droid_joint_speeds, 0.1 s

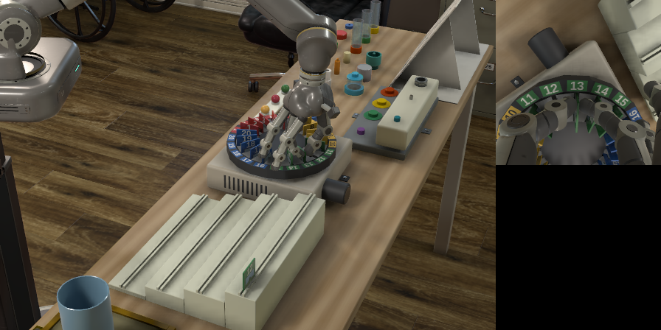R joints -29 62 -38 77 -124 -68 -29, 699 59 133, -6 -4 -100, -84 -53 7, 1, tips 0 -14 175, 30 95 176, 0 10 178, -30 95 176. Torso joints 940. Base. Camera 678 -1537 1104, -6 84 -54, 100 7 0

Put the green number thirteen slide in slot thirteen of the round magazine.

[0.00, 0.00, 0.00, 0.00, 0.00, 0.00, 0.00, 0.97, 0.000, 0.000, 0.000, 0.000, 0.000, 0.000, 0.000, 0.000, 0.000, 0.000, 0.000, 0.000, 0.000, 0.000, 0.000, 0.00]
